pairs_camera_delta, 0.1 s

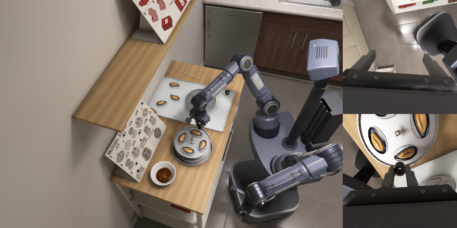R 167 67 1562, 10 58 81, -74 -50 45, 24. L 354 444 1274, 2 54 84, 57 -70 43, 110. Base. Camera 1503, -10 -58 -81

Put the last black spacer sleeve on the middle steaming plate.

R: position x=-31 y=+19 z=-29 rotation rx=+0.3 ry=+2.6 rz=+4.3 grip=-24 | L: position x=+0 y=+0 z=+0 rotation rx=+0.1 ry=+0.0 rz=+0.0 | base forward=+0 left=+0 turn_left=+0.0
